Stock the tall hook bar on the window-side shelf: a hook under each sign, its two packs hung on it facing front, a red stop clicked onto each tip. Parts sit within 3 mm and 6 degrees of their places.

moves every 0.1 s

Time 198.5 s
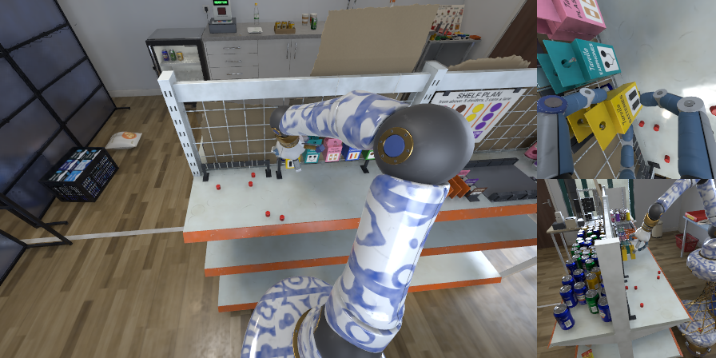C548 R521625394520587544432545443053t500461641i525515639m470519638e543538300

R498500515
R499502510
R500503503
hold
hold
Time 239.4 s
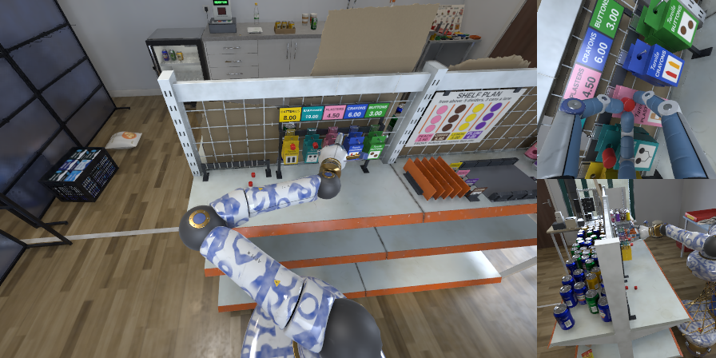C548 R559617400535519592487598485013t500487634i519510650m493506630e463601309

Ri503502500
Ri500501500
Ri499500500
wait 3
R500499497
R499499493
R498499485
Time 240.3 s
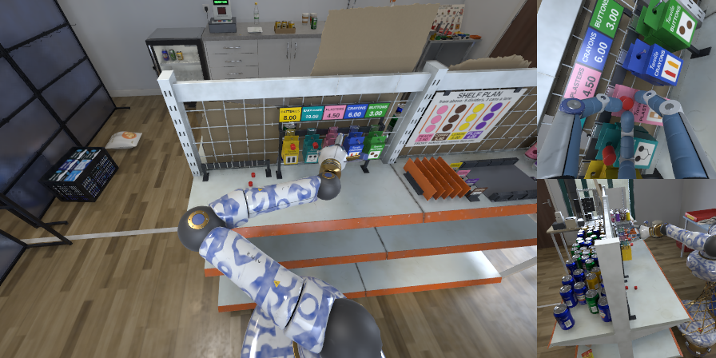C548 R558617399534519592487598484016t500484637i520511650m493505630e463601308

R496499478498500498500
R486501473493498493500
R474508479487496487500i501501499
R463515487480494481500i502502499
R455520493475492476500i503502499e482501455
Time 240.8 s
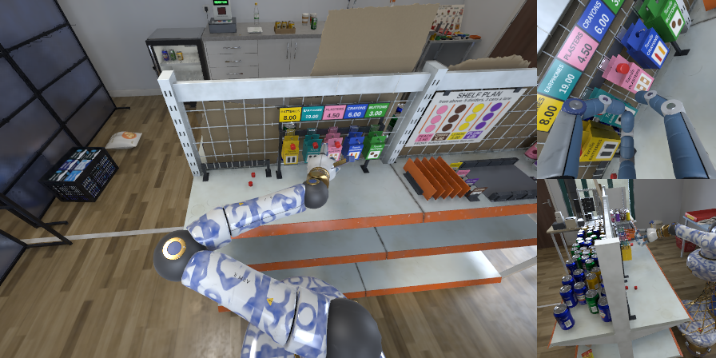C548 R545622388534533588511591461013t500489632i521512649m493505630e455601294

R451521495472489474500i502502498e487496457
R451521496472488475500
R451521497472486477500i499500498
R450521499472484477500e499485477
R450521503472482478500e500495490
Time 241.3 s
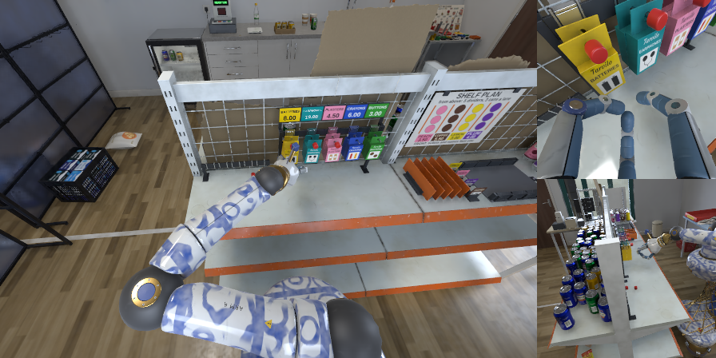C548 R518635387534560573561545435013t500489632i521512647m493505630e451596274

R450522507472481480500e500503502
R451522510472479482500e501503511
R451522511472478483500
R452522512472477485500
R454522512474477487500
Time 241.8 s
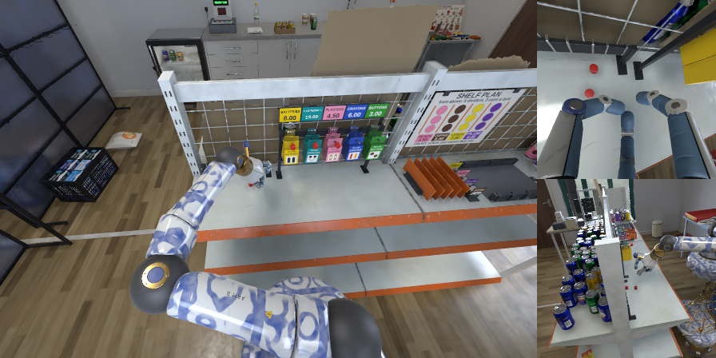C548 R490648392533581548590488458013t500489632i521512647m493505630e452598280

R462523512479480490500
R473522512485486494500
R485517510492492498500
R495512507497497500500
R499506503
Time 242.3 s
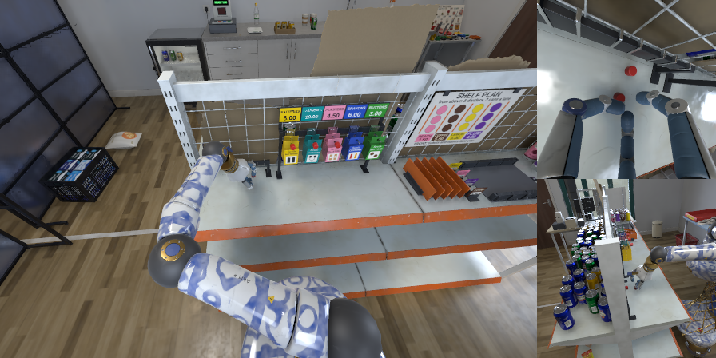C548 R480657396533586538594473478013t500489632i521512647m493505630e454600291

hold
hold
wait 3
R501500500
hold
hold
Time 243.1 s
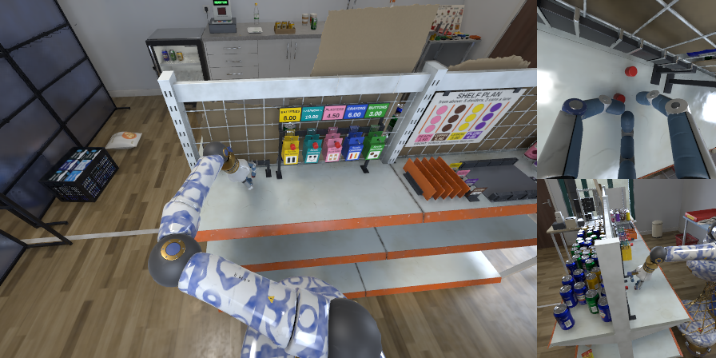C548 R480658396533587538594474478013t500489632i521512647m493505630e454600291

hold
R500504500
R500509500e499507500
R500514500e499509500
R500518500500499501500e499509501
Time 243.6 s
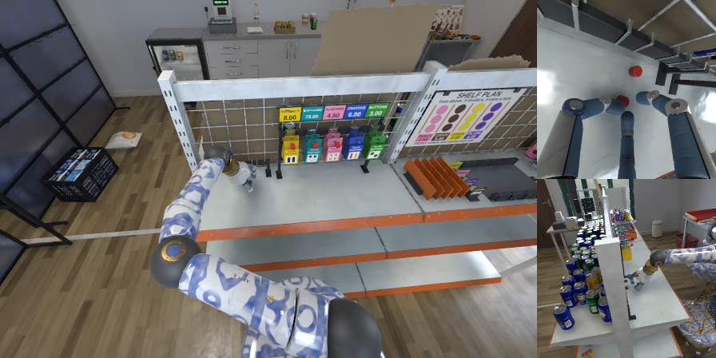C548 R480662396532587538594474478013t500489632i521512647m493505630e454602291

R501516500
R501511501
R501506501
R501503501
hold
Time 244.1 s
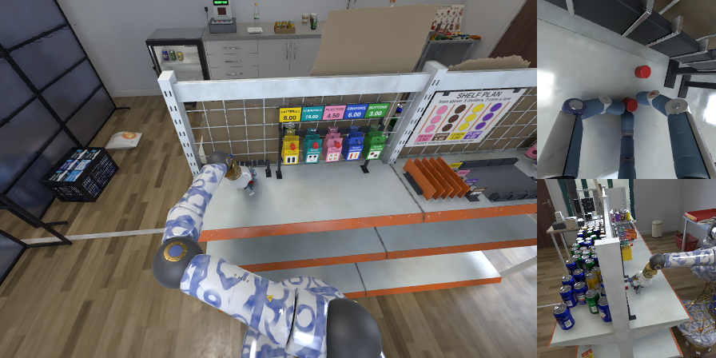C548 R480667397532587538594475479013t500489632i521512647m493505630e454605292

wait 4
R501500500
R501501501501501500500
R501501502
R501500502
hold
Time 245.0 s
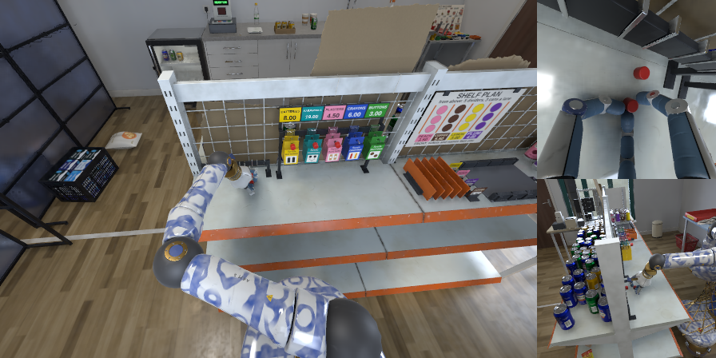C548 R481667397532586539594475478013t500489632i521512647m493505630e454605292

hold
hold
hold
Ri494497501
hold
Ri494497501
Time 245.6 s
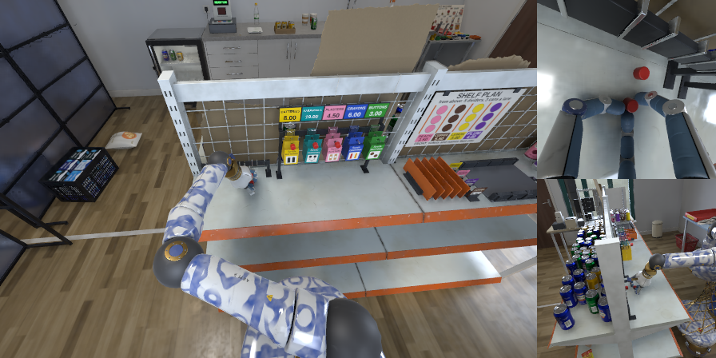C548 R481667398532586539594475478011t500489632i518511648m493505630e454605292

Ri495496501
Ri495496501
Ri494495500
Ri493494498
hold
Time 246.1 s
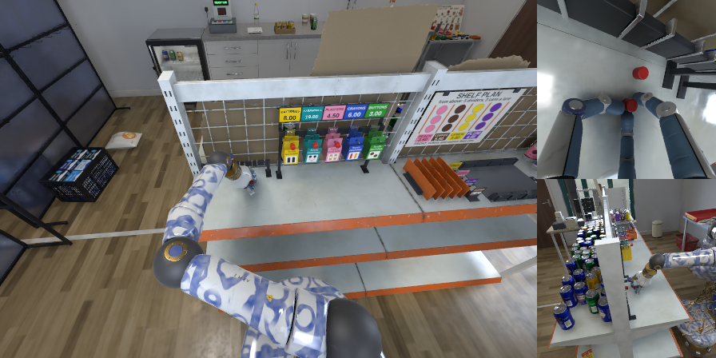C548 R481667398532586539594475478010t500488632i516510651m493505630e454605292

hold
R500498500
R500494500
R502487500501501501500
R507481499503502501500
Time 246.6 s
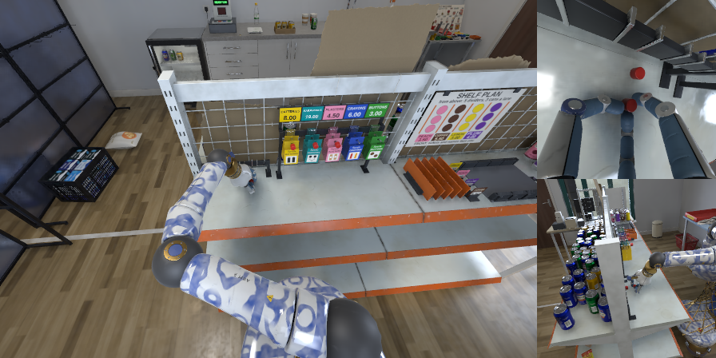C548 R481664398532586539594476477010t500488633i515509651m493505630e454604292

R518478496507507504500
R531478493512512507500
R543477491516516509500e496492483
R550477490519519510500e496494483
R553478489521520512500e498492487
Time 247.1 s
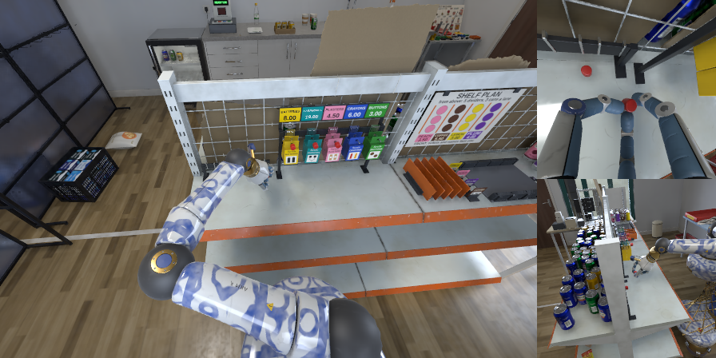C548 R499651394531579553588498452010t500488633i515509650m493505630e453598285

R554478489521520513500
R554477489521519514500
R554478490521518515500e505484503
R554478492521517516500e505492511
R554478496521516517500e507497521
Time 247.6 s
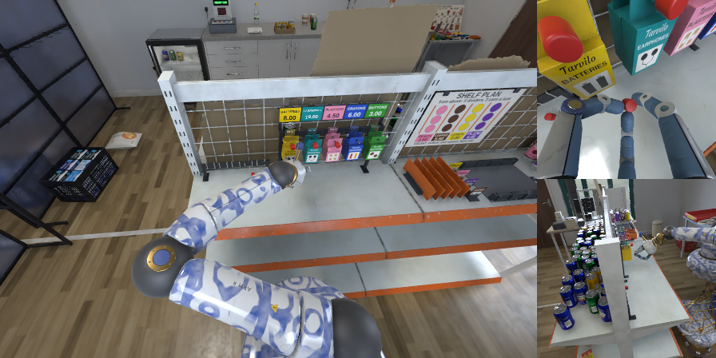C548 R529638389532563571560544434010t500487633i515509650m493505630e455589285

R555477499522516518500e510500529
R555477502523515519500e514500536
R554477503523513520500e522495542
R554477503522511521500e528490544
R554477503522510521500
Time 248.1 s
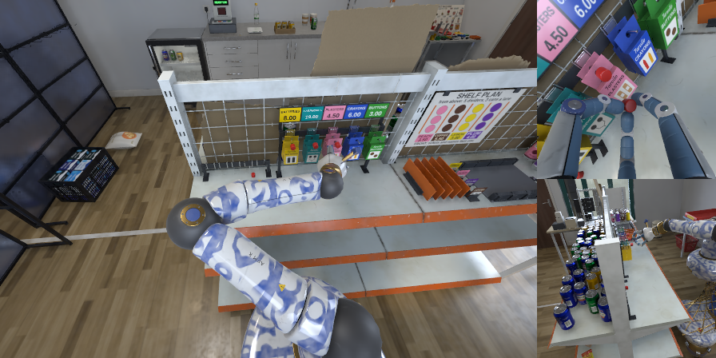C548 R559625390532543584518585450010t500487633i515508650m493506630e465586306

R551478504521509520500
R540484508517506517500
R527491513513504512500
R514497513507503506500
R504500510
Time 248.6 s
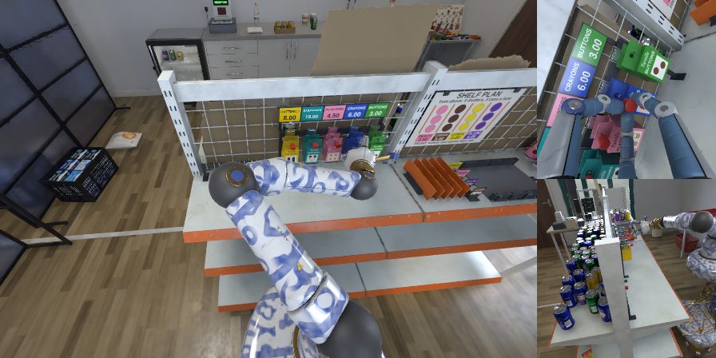C548 R578617396533527591489596475010t500487633i515508650m493506630e481579321

R499501505
R499501501500500500500
R500500500
hold
hold
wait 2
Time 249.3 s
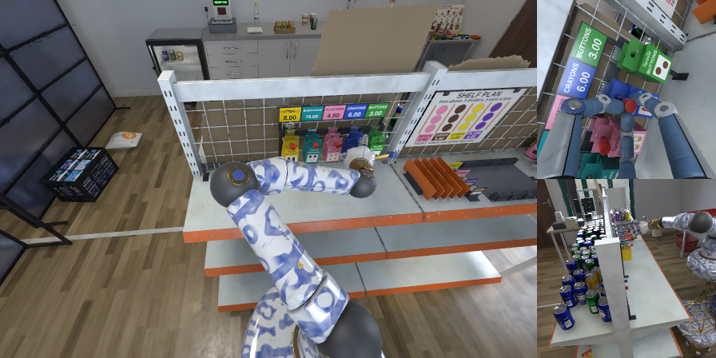C548 R578618397533527591489596475010t500487633i515508650m493506630e482580321

R501498503506507501500
R502496505511514502500
R500497506509512501500
R499499505505506501500
R500500503
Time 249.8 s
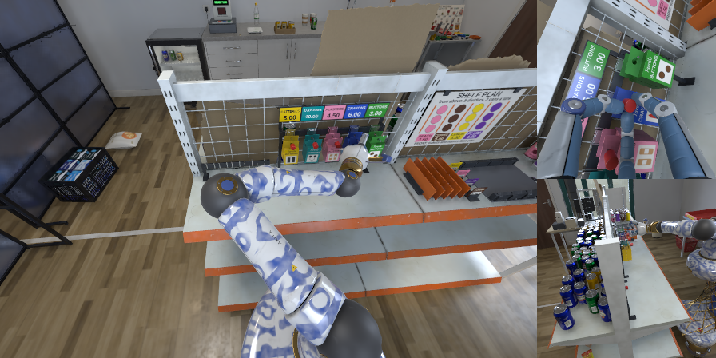C548 R579616400546517587483598490010t500487633i515508650m493506631e476586319

R500500501501501500500
hold
hold
hold
R500499501499500500500
R500499502
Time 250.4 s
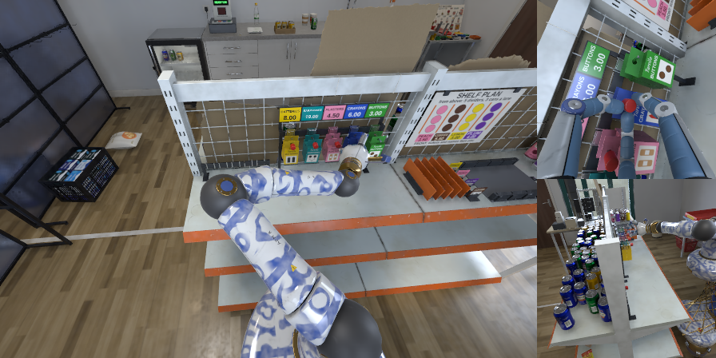C548 R579616400546517587484598490010t500487633i515508650m493506630e476586319

R500499503
R500500503
R500500502
hold
hold
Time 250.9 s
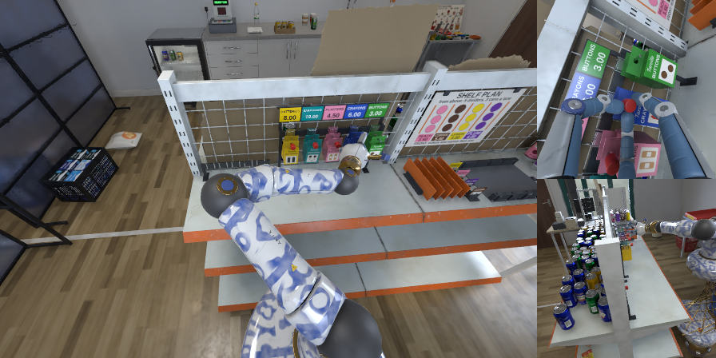C548 R579616401546517587484598489010t500487633i515508650m493506630e476586319

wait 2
R500500502501500500500
R500500504
R500500505501500500500
R500500504
R499500503501500500500
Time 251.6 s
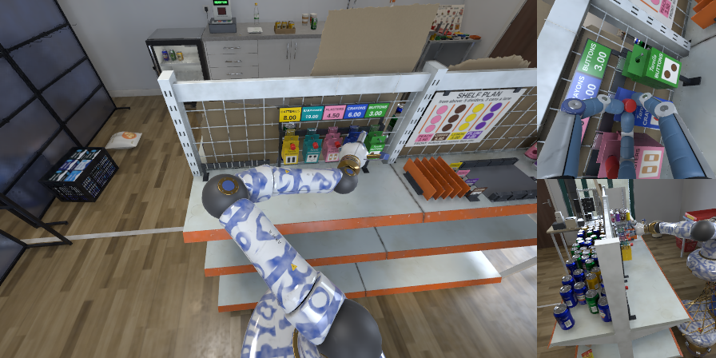C548 R579616403546516587484598491010t500487633i515508650m493506630e476587320

hold
R500500501
R500500499
R500500497
R501500496
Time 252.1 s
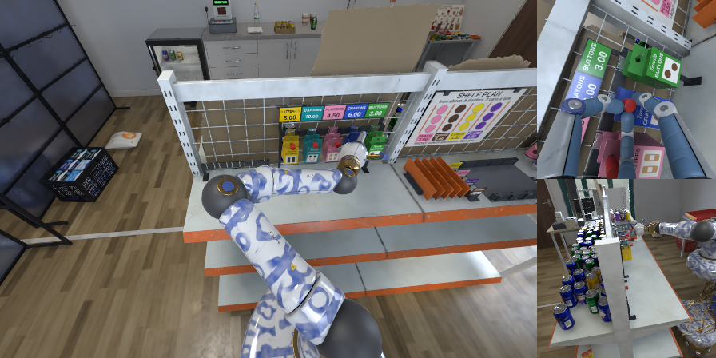C548 R579616403546515587484598491010t500487633i515508650m493506631e476588320

R501500496
hold
hold
hold
hold
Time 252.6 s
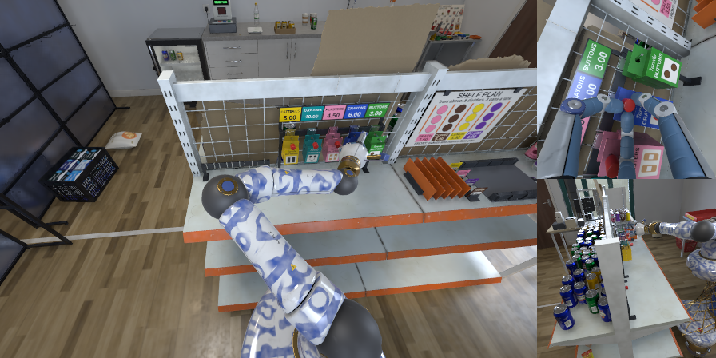C548 R579616402546515588484598491010t500487634i514508650m492506631e476588320

Ri506503500
Ri507504500
hold
hold
Ri499499500
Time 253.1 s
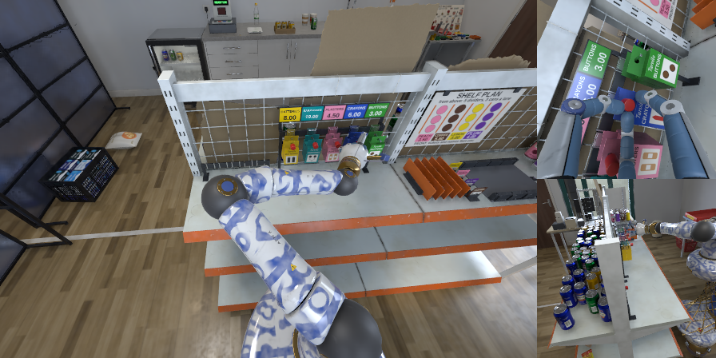C548 R579616402546515587484598491013t500488633i520511650m493506631e476588320

Ri497499500
hold
Ri498499500
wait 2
R500499498
R499499494
R498498487500500501500
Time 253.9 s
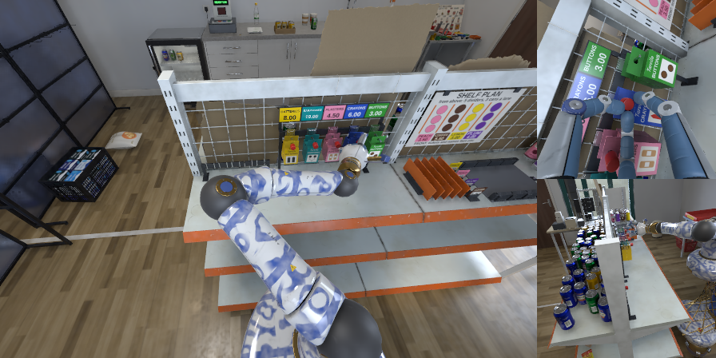C548 R578616400546516587483598491011t500489632i518510650m493505630e475587319

R495498480500501503500i502501499
R486502477501502511500i504503499
R476506479502504520500i505503499
R466511484503506529500i503502499
R459515489504507536500i501501498
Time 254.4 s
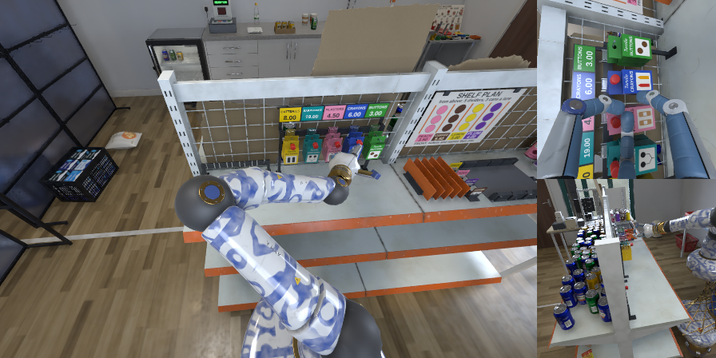C548 R566620389545528585449586498014t500489632i522513649m493505630e472572304

R455517491503509539500i500500498
R454517492502510539500
R454516492502512539500
R455516493501514538500
R455516496500515537500
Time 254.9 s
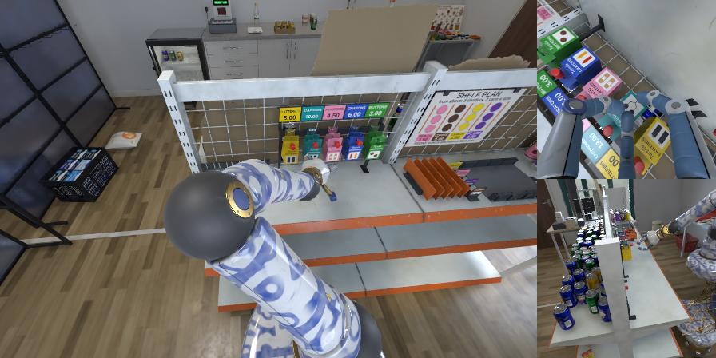C548 R540629385534553578407530520014t500489632i521513647m493505630e483548283

R454516499499516537500
R454516505498518536500
R454515511497520535500
R454515515497521534500
R454515517496521533500
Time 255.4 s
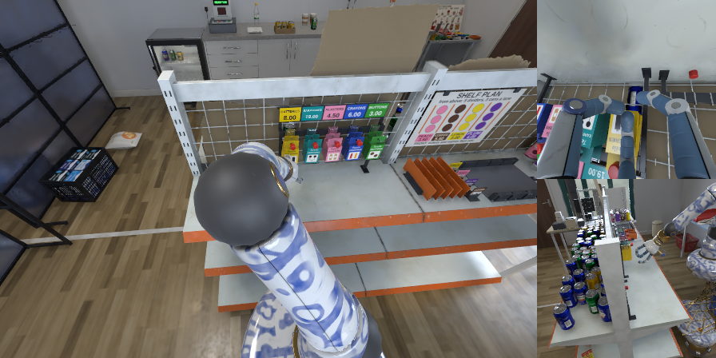C548 R514639389519573566421471555014t500489632i522513647m493505630e492542284

R454515517495522532500
R454515517494524531500
R454516518492524530500
R457517518492523528500e491517526
R466519517493519523500
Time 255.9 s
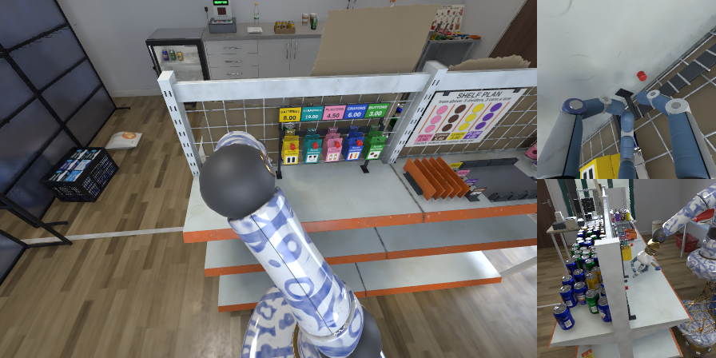C548 R489649397501586551477451584014t500489632i522513647m493505630e489549296

R474520516495514517500
R487516513498508509500
R497511508
R501506504500500501500
hold
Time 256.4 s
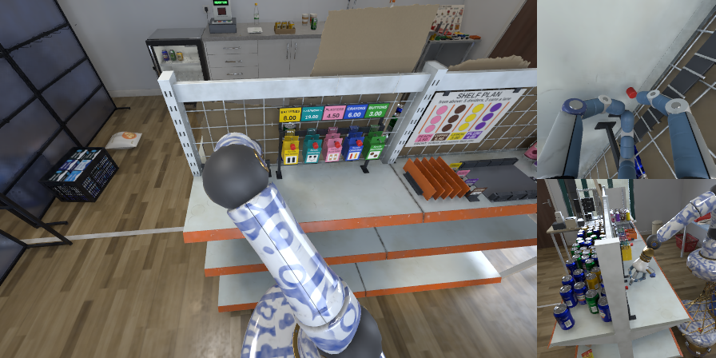C548 R483655402496588547492452588014t500489632i522513647m493505630e487555304

hold
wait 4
Rm498499504
Rm496501505
Rm496501505
Rm496502505
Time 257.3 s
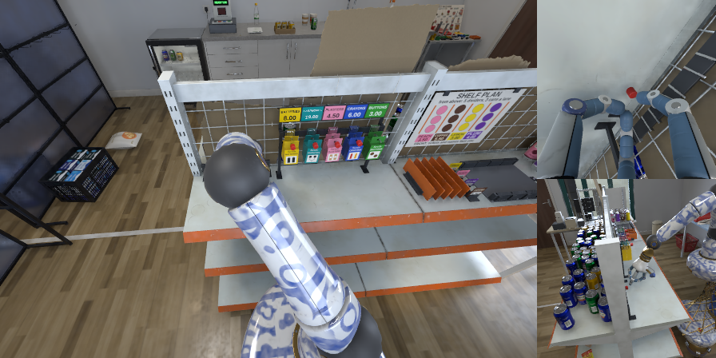C548 R483655402496588548491452587016t500489632i522513647m490506635e487555304

Rm496502504
Rm496502504
Rm496502504
Rm497502504
Rm497502504
Rm496502503
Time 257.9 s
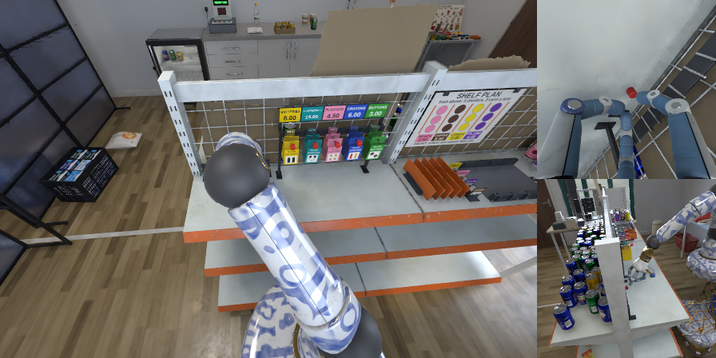C548 R483655402496588548491452587021t500489632i522513647m483510643e487555304

Rm496502503
Rm496502503
hold
R501504502m499501501
R501510504501500500500
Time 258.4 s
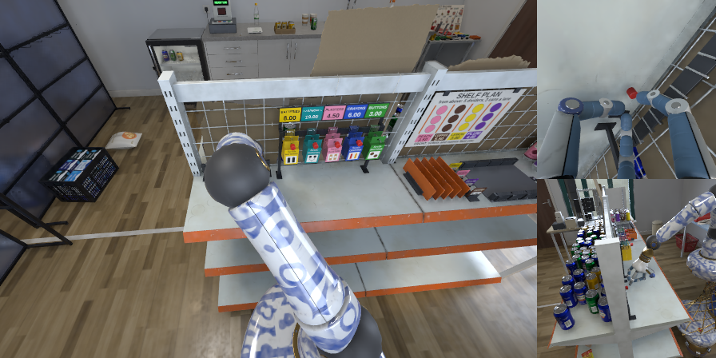C548 R484657402496588548492452587024t500489632i522513647m479512647e487555305

R500516505
R499519506
R499515508
R500510508501499501500
R499505507
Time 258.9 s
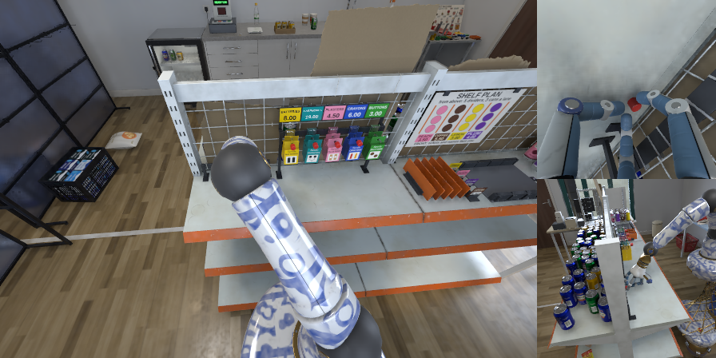C548 R483665406495587549491451587024t500489632i522513647m479512647e488560311

R500502506500500500500
R499501504
R499499503
R500499502
hold
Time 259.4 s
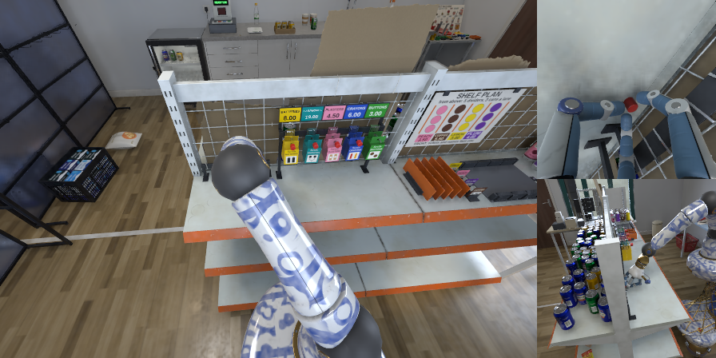C548 R483665408496587548491451587024t500489632i522513647m479512647e487562312

hold
hold
hold
Ri493496500m506496500
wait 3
Ri499499499m502499500
